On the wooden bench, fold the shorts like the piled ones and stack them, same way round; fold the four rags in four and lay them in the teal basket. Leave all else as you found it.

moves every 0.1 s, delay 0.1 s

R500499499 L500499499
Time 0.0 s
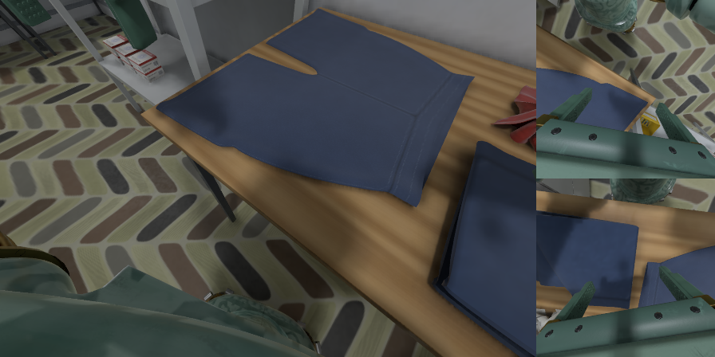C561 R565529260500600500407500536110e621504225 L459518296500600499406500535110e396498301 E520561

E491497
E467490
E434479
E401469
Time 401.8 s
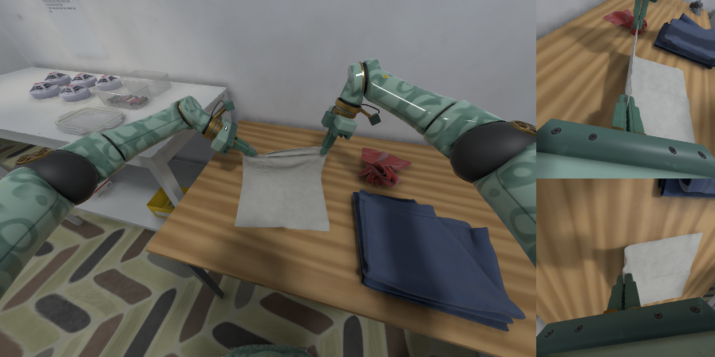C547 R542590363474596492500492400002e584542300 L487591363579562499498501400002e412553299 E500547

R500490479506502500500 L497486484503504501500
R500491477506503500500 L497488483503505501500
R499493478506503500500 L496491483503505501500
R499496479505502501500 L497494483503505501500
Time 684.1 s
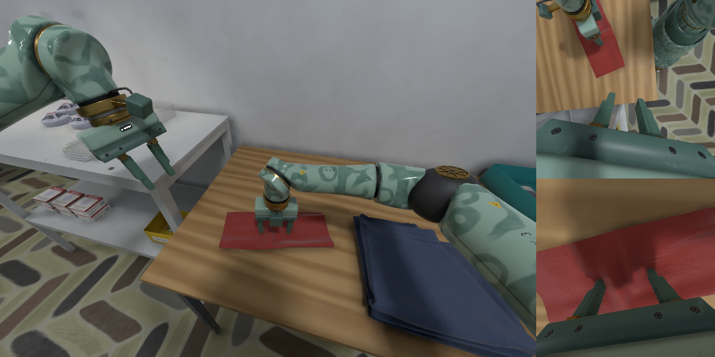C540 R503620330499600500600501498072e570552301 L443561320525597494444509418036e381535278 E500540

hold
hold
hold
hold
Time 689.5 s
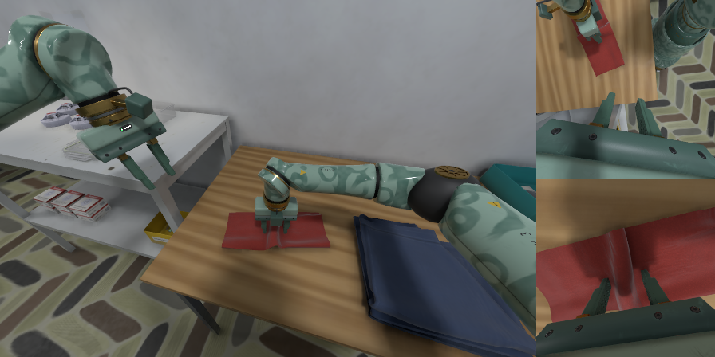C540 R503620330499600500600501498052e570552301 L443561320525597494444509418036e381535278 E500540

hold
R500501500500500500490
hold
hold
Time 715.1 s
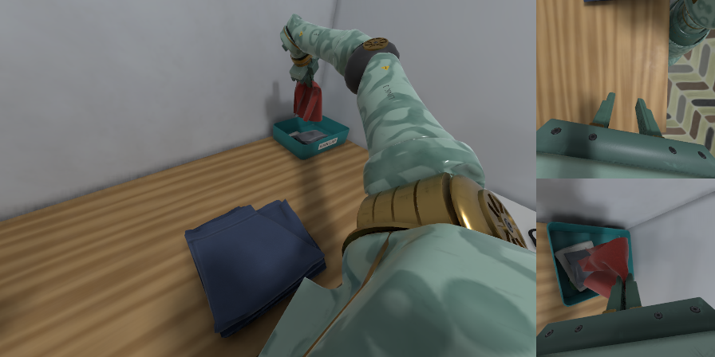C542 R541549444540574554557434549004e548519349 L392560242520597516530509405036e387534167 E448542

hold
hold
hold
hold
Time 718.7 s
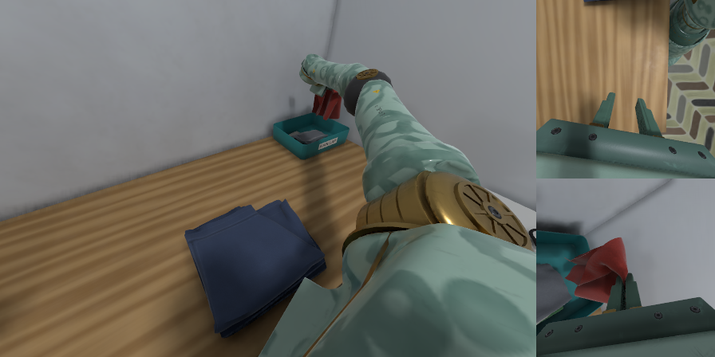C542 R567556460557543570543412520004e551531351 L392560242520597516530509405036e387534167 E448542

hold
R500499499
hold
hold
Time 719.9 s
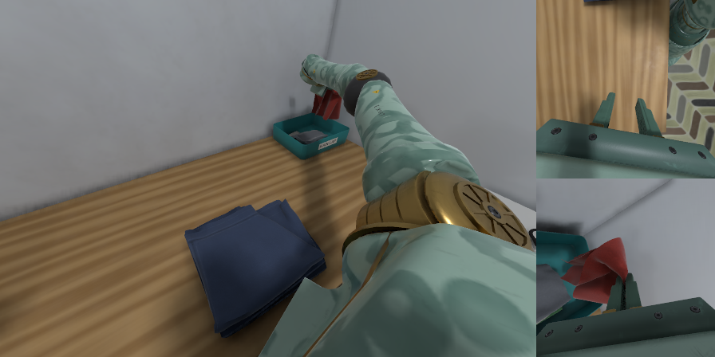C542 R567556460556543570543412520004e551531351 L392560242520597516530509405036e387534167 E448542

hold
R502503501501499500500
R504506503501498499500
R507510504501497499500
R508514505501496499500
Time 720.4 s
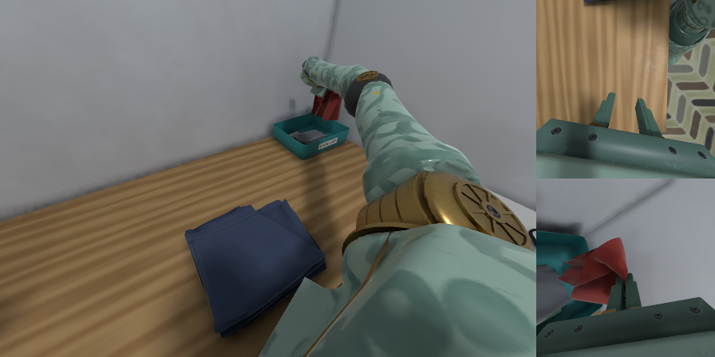C542 R568558461555542572542411520004e553533351 L392560242520597516530509405036e387534167 E448542

R508516504502495499500
R506515504502495499500
R505515503501496499500
R503516502501497499500
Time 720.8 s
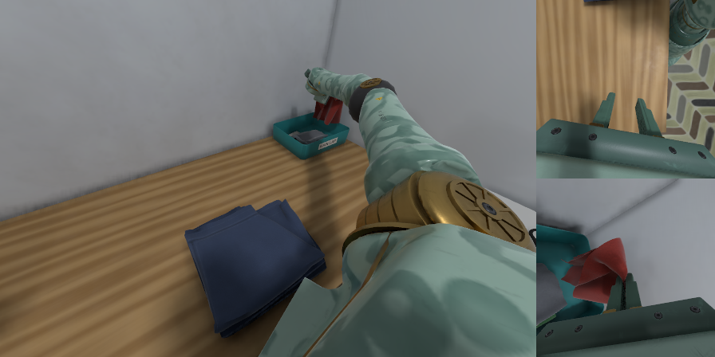C542 R571564463552540576539410520004e556535350 L392560242520597516530509405036e387534167 E448542

R502517500501498499500
R502516500501498499500
R502516500
R501516500
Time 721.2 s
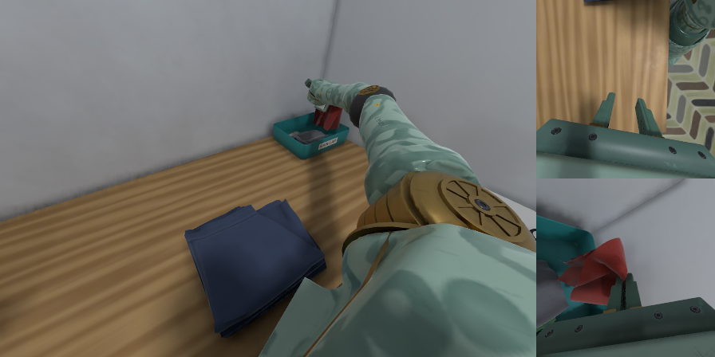C542 R572571464550538578537409520004e557539350 L392560242520597516530509405036e387534167 E448542

R500513500
R500509499501499500500
R500505499
R501501499500500500500
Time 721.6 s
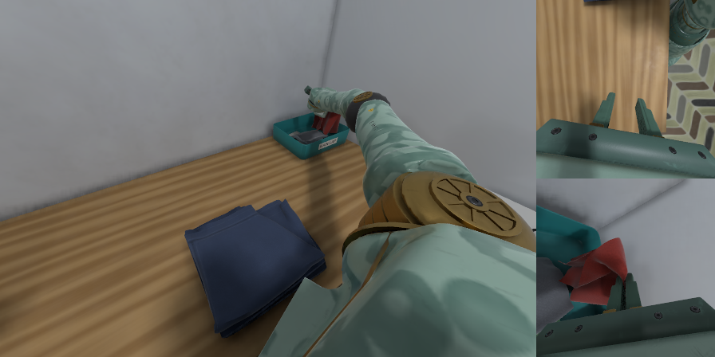C542 R572577464549537579537409520004e556541350 L392560242520597516530509405036e387534167 E448542

hold
hold
hold
hold
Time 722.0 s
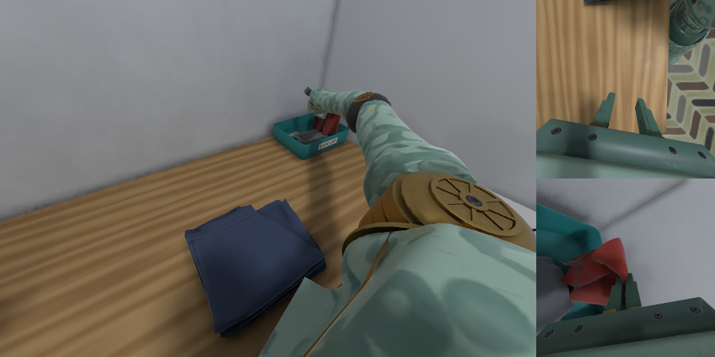C542 R572577464549537579537409520004e556542350 L392560242520597516530509405036e387534167 E448542

hold
hold
hold
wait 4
R502501497
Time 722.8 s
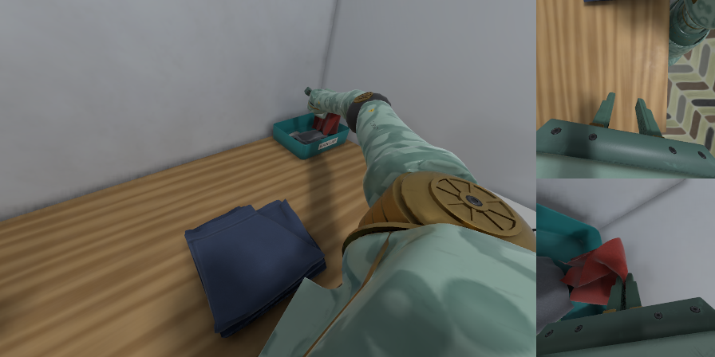C542 R572577464549537579537409520004e556542350 L392560242520597516530509405036e387534167 E448542

R502503494
R502505491
R500505490
R498504490499501500500
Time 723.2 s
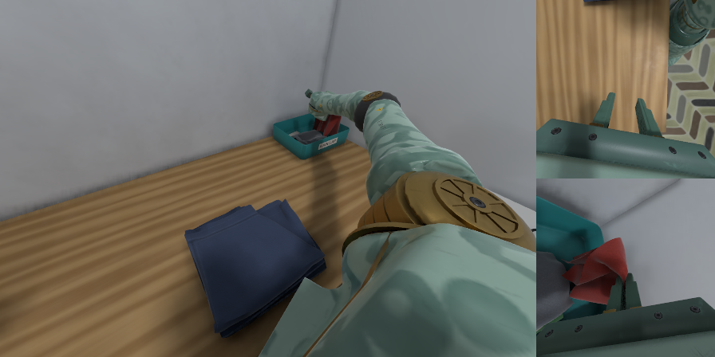C542 R573579461549537579537409519004e562541349 L392560242520597516530509405036e387534167 E448542

R496503490498502500500
R492503490498503500500
R491502491498503501500
R491501493
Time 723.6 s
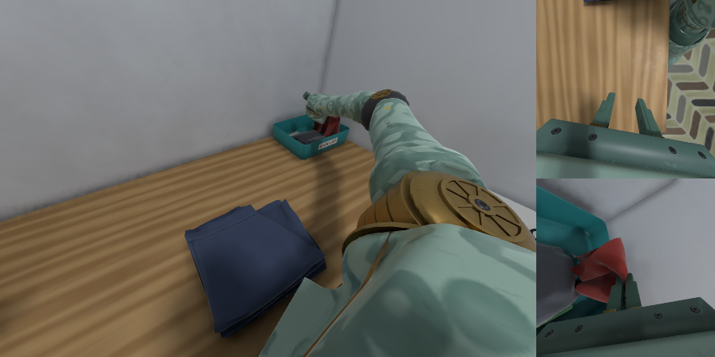C542 R570581457552539576537410521004e563540348 L392560242520597516530509405036e387534167 E448542

R493500494499501500500
hold
R499499499
hold
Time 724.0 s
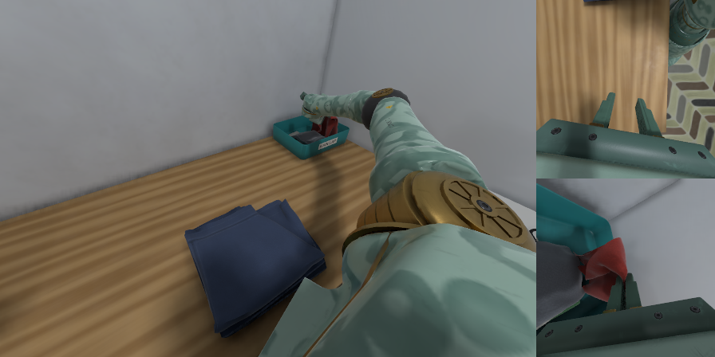C542 R568581455552540575538410521004e563539348 L392560242520597516530509405036e387534167 E448542

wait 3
R498500498499501501500
R496500497
R494501495499502501500
R493501494498503501500
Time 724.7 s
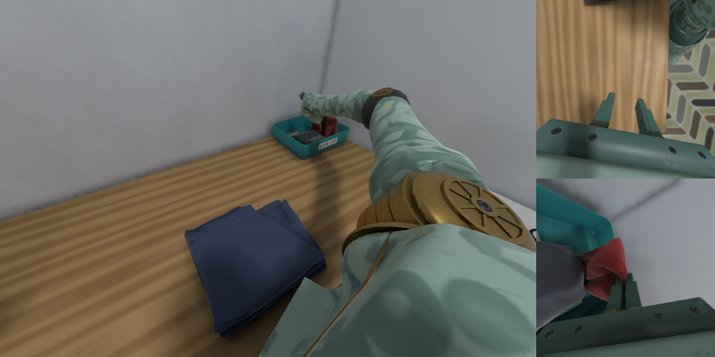C542 R567581455553541574539411522004e563539348 L392560242520597516530509405036e387534167 E448542

R492501493498503502500
R491501493498503502500
R491502493498503502500
R492502494498503502500
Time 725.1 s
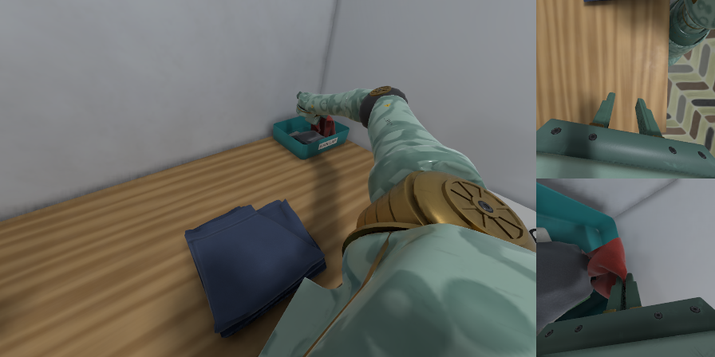C542 R563582452555545571542412523004e562538349 L392560242520597516530509405036e387534167 E448542

R494501495498503501500
R496500497499502501500
R498500498
hold
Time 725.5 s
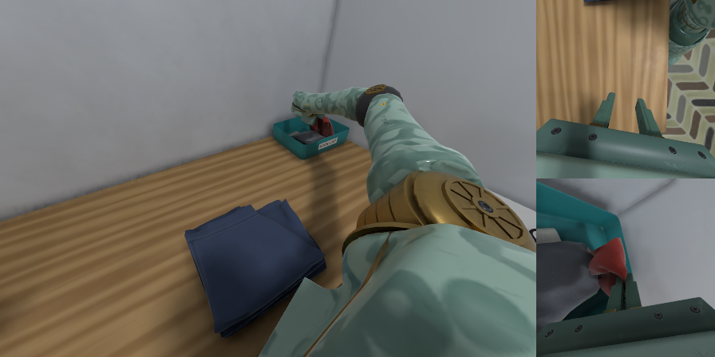C542 R560583450556548568545414523004e559538350 L392560242520597516530509405036e387534167 E448542

hold
hold
hold
R498501498499501501500
R495502497499501502500
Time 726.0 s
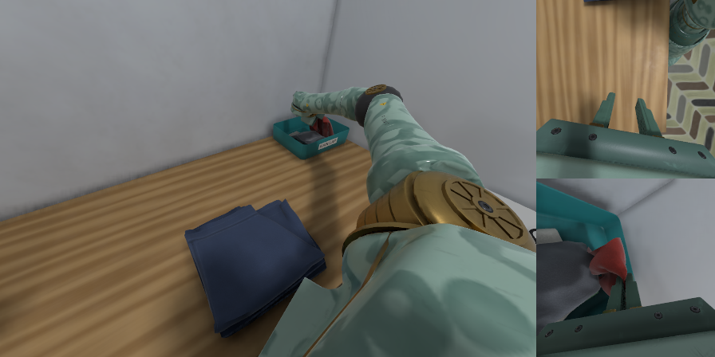C542 R560583450556548567546414523004e559538350 L392560242520597516530509405036e387534167 E448542

R492504496498501504500
R491506494497502505500
R490506494497503505500
R490506494497502505500e494495501
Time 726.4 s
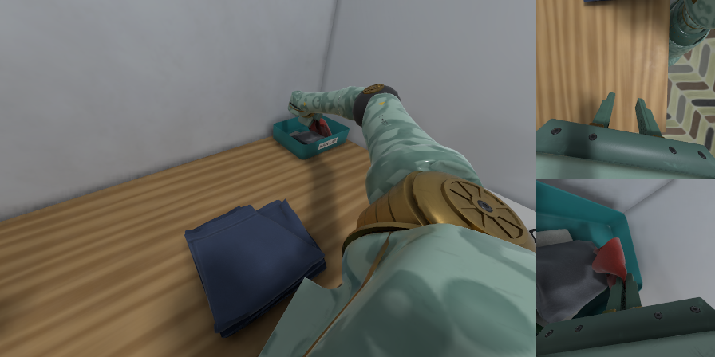C542 R556585448555554564551418525004e558538350 L392560242520597516530509405036e387534167 E448542

R489507494497502505500e493495501
R490507494497502506500e496500501
R490507495497502506500
R490507495496501506500
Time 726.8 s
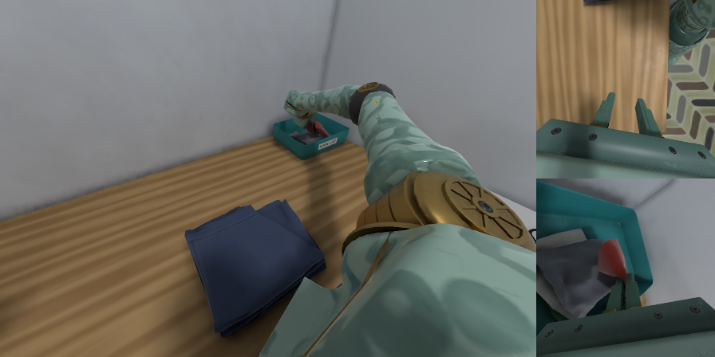C542 R551589446552562559559424527004e555537351 L392560242520597516530509405036e387534167 E448542

R489507494496501506500
R490507494496501507500
R490507495496501507500
R491507495496501507500
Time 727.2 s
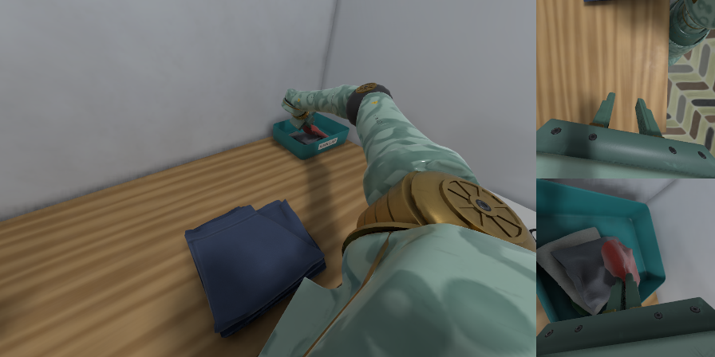C542 R547592444547569555566431530004e555537351 L392560242520597516530509405036e387534167 E448542

R493506496496501505500
R496504497497501503500
R497501498499500502500
hold
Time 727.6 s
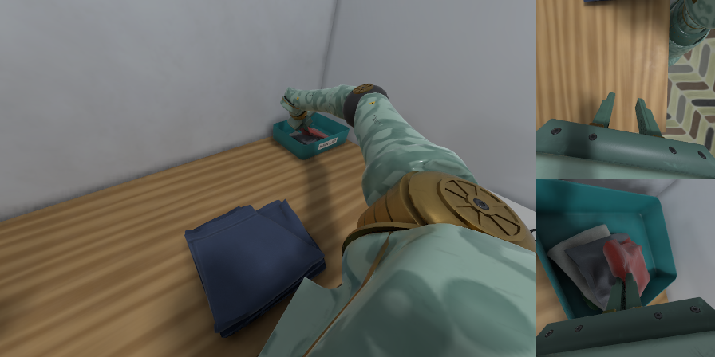C542 R544595442543575551571437533004e553538351 L392560242520597516530509405036e387534167 E448542

hold
hold
hold
R499502499499500502500
R496504498497500504500
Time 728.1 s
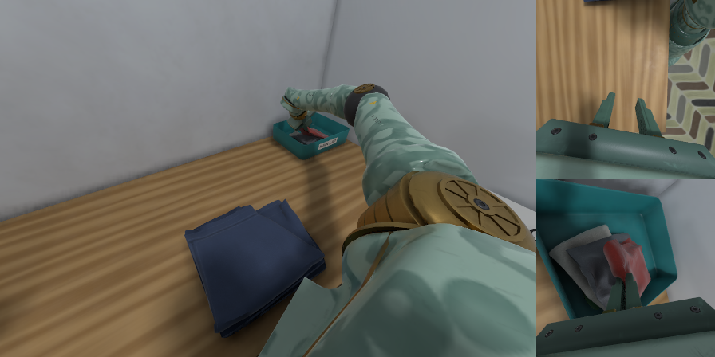C542 R543595442541575551571438533004e554538351 L392560242520597516530509405036e387534167 E448542

R494506497496500506500
R492507496495499508500
R492508496494499508500
R492509496494500508500
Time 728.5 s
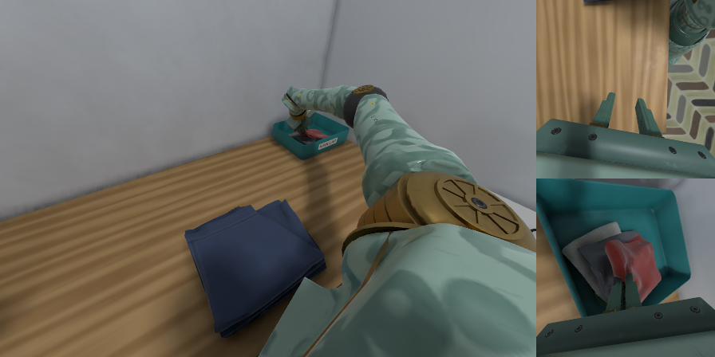C542 R540598441533583545577449538004e553539351 L392560242520597516530509405036e387534167 E448542

R492510496494499509500
R493509496494498509500
R495507497496498508500
R496505498497498506500
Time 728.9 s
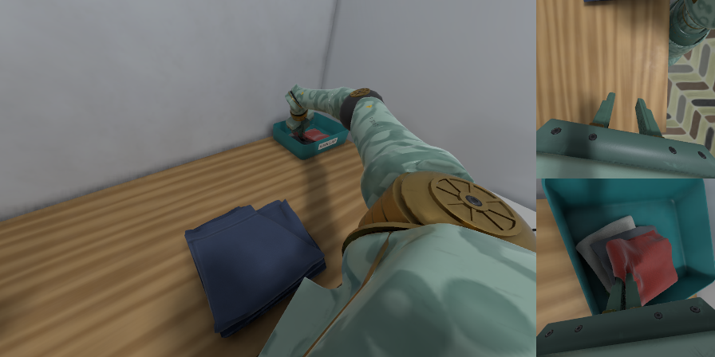C542 R537602439522589539581461543004e552540351 L392560242520597516530509405036e387534167 E448542

R498502498
R499500499
hold
hold
hold
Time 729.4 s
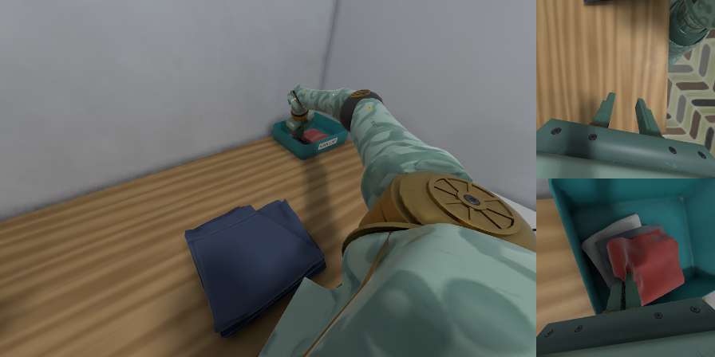C542 R536603439518591538582465545004e552541351 L392560242520597516530509405036e387534167 E448542

R500499499500500500503
hold
R500499499500500500509
hold
R500499499500500500509
R499498499
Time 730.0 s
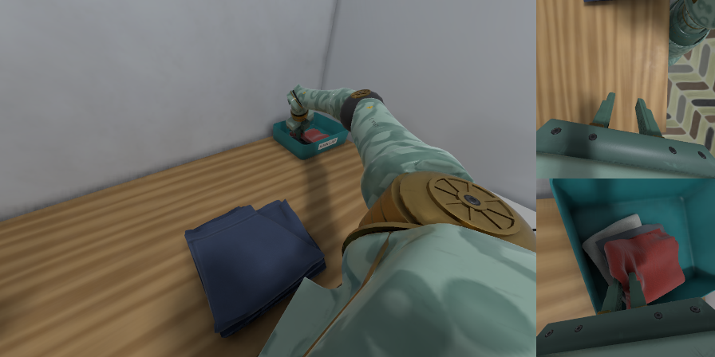C542 R536603439518591538582465545022e552541351 L392560242520597516530509405036e387534167 E448542

R499498499500500500504
hold
hold
hold
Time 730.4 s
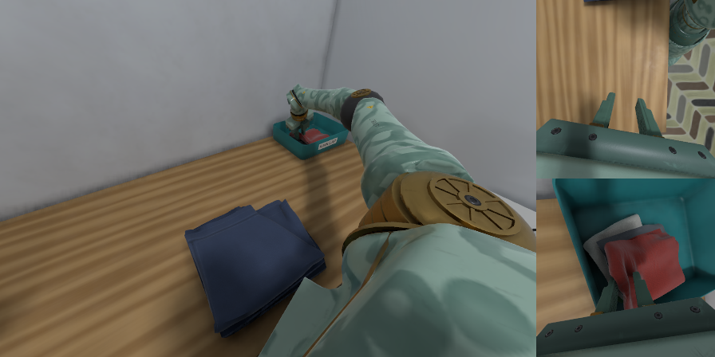C542 R536603438518591538582465545026e552540351 L392560242520597516530509405036e387534167 E448542

R498495498
R496491497
R494487496
R493484495
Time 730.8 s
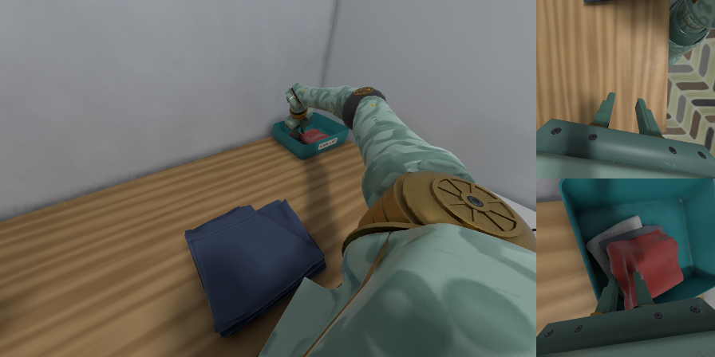C542 R534600437518591538582465545026e553539351 L392560242520597516530509405036e387534167 E448542

R493482494
R493482493500501499503
R494481494
R497481496500500498500
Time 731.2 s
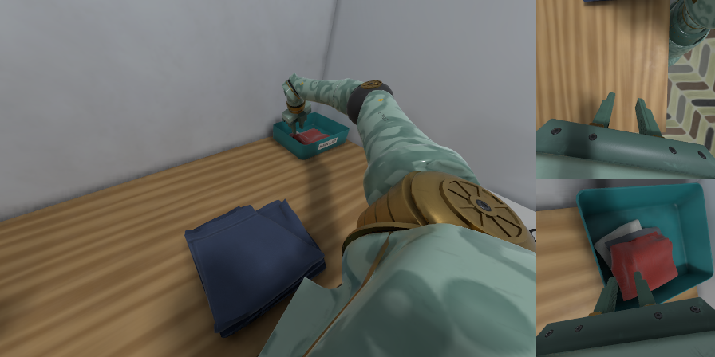C542 R531592435519591538582464544029e555535351 L392560242520597516530509405036e387534167 E448542

R499481498499499498500
R500481499499499498500
R501480500499500498500
R503480500499500498503
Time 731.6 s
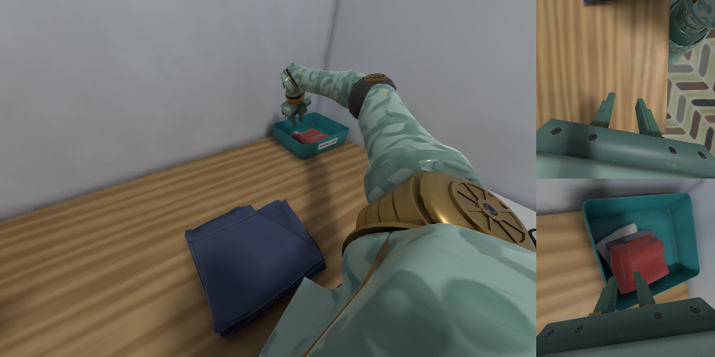C542 R531583435521590537581462546029e554532350 L392560242520597516530509405036e387534167 E448542

R504480501498499498500
R505480502498499497503
R506479503499499497500
R506480503499499498500
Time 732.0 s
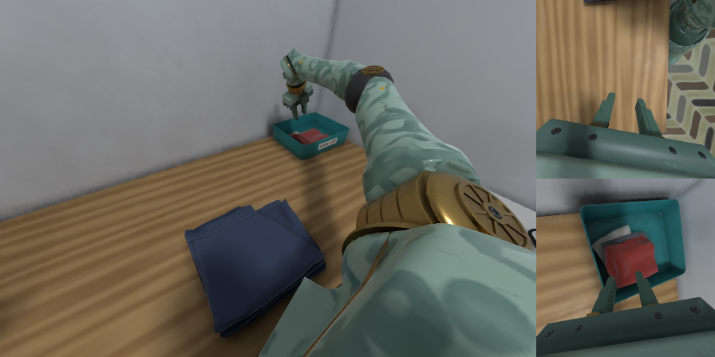C542 R532576435524591535579461547033e551529351 L392560242520597516530509405036e387534167 E448542

R507483503499500498500
R506488503
R503493502500500499500
hold
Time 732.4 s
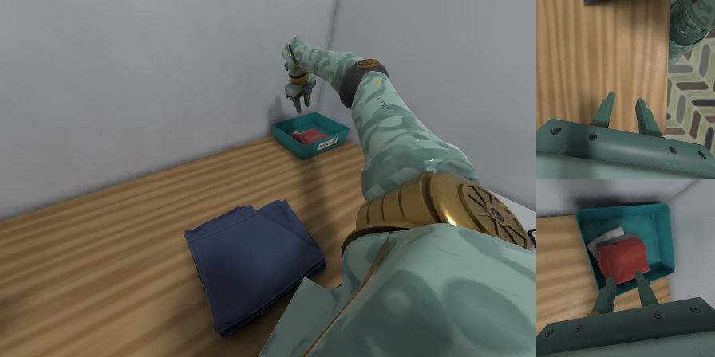C542 R535570437525591534578460549033e548527351 L392560242520597516530509405036e387534167 E448542

hold
R498499493500500501503
R496498486499500502505
R494498478498499503500
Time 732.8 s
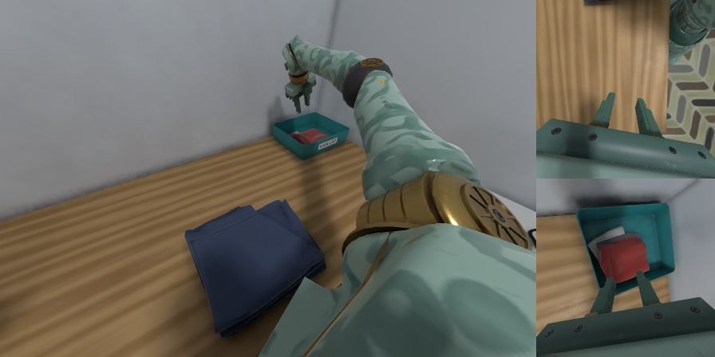C542 R534569434524591534578461549038e552526350 L392560242520597516530509405036e387534167 E448542

R491497472498499503504
R490497469498499504500
R490497468498499504503
R490496468497499504500
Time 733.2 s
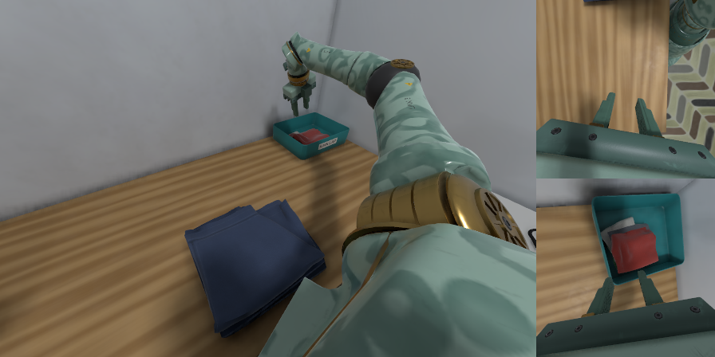C542 R530568421519593532579466551045e564527347 L392560242520597516530509405036e387534167 E448542

R490496469497499504503
R490496469497499504500
R490496469497499504503
R490496469497500504500
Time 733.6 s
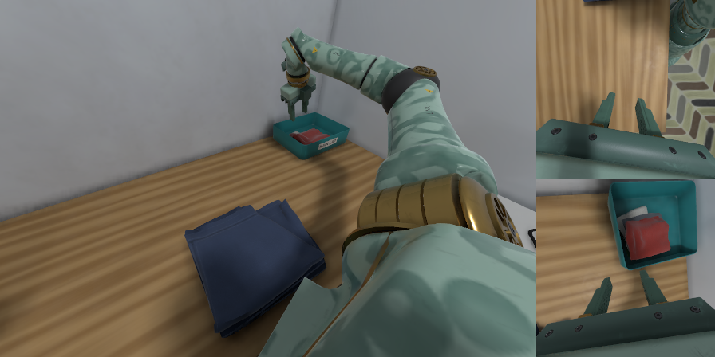C542 R526566410514594530580471553051e570529345 L392560242520597516530509405036e387534167 E448542

R490496469497500503504
R490496469497499503500
R490496469498499504503
R490496469497499504500
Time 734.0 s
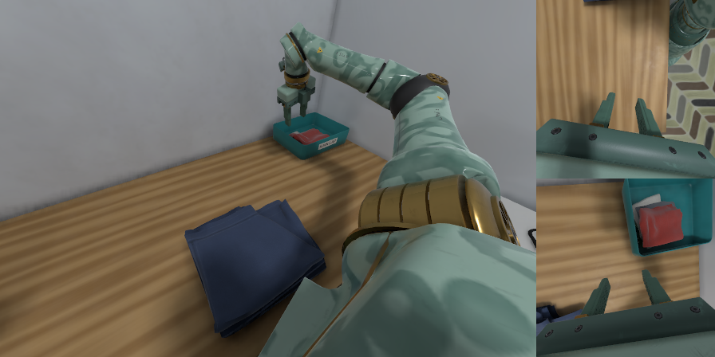C542 R521564396509596527581477554058e574531343 L392560242520597516530509405036e387534167 E448542

R491496470497499504500
R492496476
R494497483498500502500
R497499490
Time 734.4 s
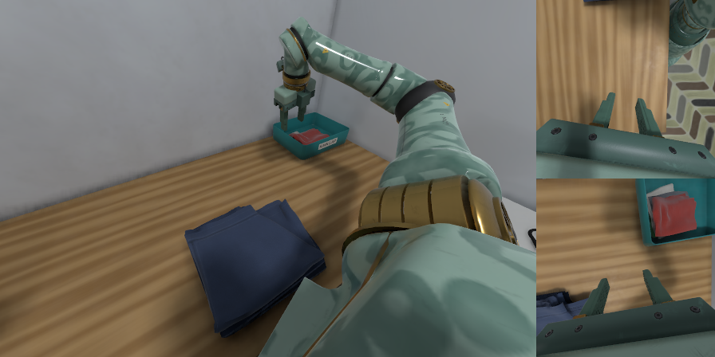C542 R518563385505597525581482556058e577534342 L392560242520597516530509405036e387534167 E448542

hold
hold
hold
hold
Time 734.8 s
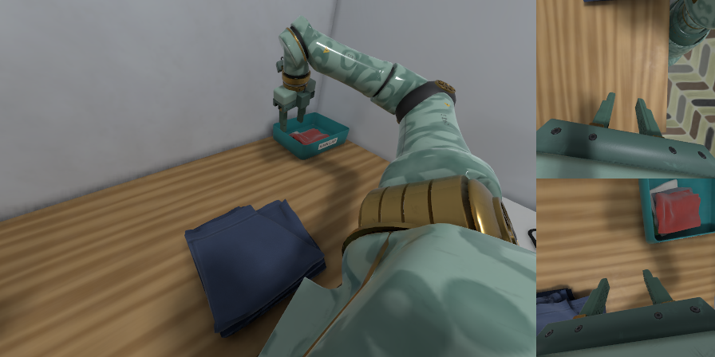C542 R517563384504597524581483556058e578534342 L392560242520597516530509405036e387534167 E448542

hold
hold
hold
hold
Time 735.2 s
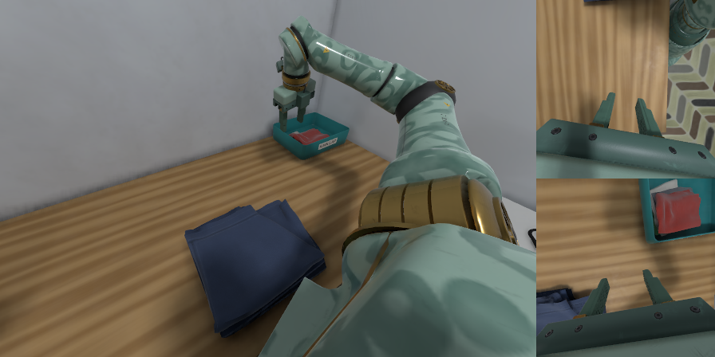C542 R517563384504597524581483556058e578534342 L392560242520597516530509405036e387534167 E448542

hold
hold
hold
hold
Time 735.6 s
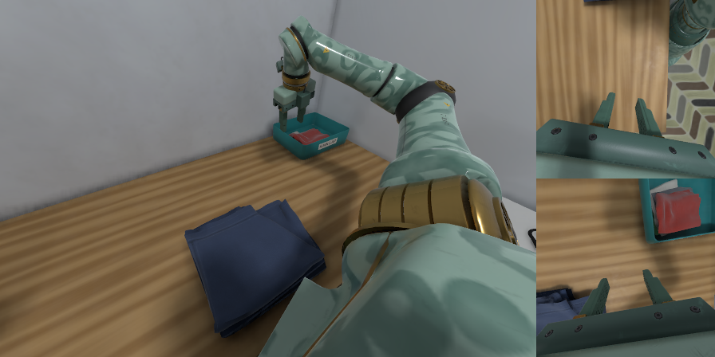C542 R517563384504597524581483556058e578534342 L392560242520597516530509405036e387534167 E448542

done
